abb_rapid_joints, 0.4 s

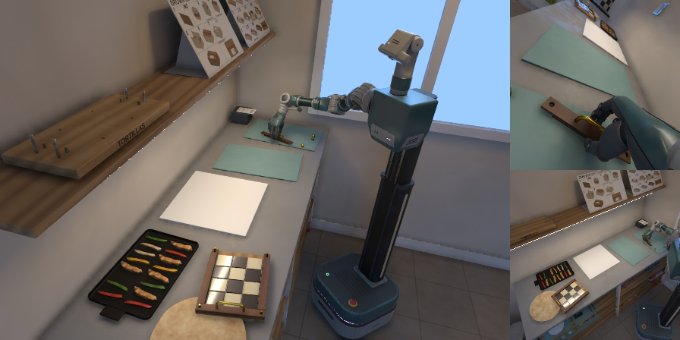R joints -36 53 55 55 97 -81 -91, 186 -675 28, 1 0 -100, 90 44 0, 28, tips 15 25 124, 24 67 126, 6 68 126, -10 40 66, -22 39 59. Torso joints 797. Base. Camera 1226 960 1009, -41 -74 -53, -89 46 3
MoveAbsJ [-36.4,53.0,54.9,55.2,97.0,-81.5,-91.5], vmax, fine, tool0;
g_MoveTo 27.5;
Set_thumb [15.2,25.2,124.3];
Set_index [24.2,67.1,125.6];
Set_middle [6.0,68.2,125.5];
Set_ring [-9.7,40.4,65.7];
Set_little [-21.6,39.4,59.1];
Set_torso [796.8];
Set_base [0.0,0.0,0.0];

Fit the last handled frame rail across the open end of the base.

MoveAbsJ [-36.3,53.0,54.8,54.9,97.0,-81.5,-91.5], vmax, fine, tool0;
g_MoveTo 6.6;
Set_thumb [15.7,32.5,123.1];
Set_index [23.4,58.4,124.6];
Set_middle [6.0,61.4,124.3];
Set_ring [-9.8,40.4,65.7];
Set_little [-21.2,39.2,59.2];
